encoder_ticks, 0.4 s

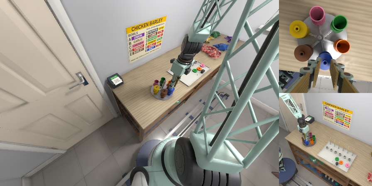R joints 12 26 136 0 18 -47, 535 -109 139, 0 0 -100, 57 -82 0, 27. Torso joints 166. Base. Camera 52 205 735, 58 -4 -81, -7 -100 0
2186,2343,3592,2047,2254,1519,27,166,0,0,2048

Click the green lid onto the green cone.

2241,2357,3504,2048,2328,1463,32,166,0,0,2048
